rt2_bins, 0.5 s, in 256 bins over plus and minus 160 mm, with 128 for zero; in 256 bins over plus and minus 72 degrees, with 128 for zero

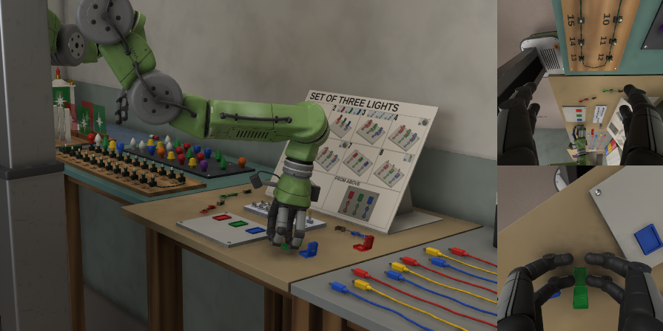R 312 -320 7, -17 12 -98, 58 82 0, 14, tips 18 -16 130, 18 14 130, -18 15 131, -18 -15 131. L 401 261 201, -6 -37 -93, 99 -14 -1, 126, tips 18 74 147, 18 -74 147, -18 -74 147, -18 74 147. Base. Camera -715 -1334 489, 66 72 -21, 73 -68 0

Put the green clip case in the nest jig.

0 128 128 128 128 128 128 255 128 133 128 128 122 128 128 131 127 128 125 128 128 128 128 128 128 128 0 128 128 128 128 128 128 128 128 128 128 128 128 128 128 128
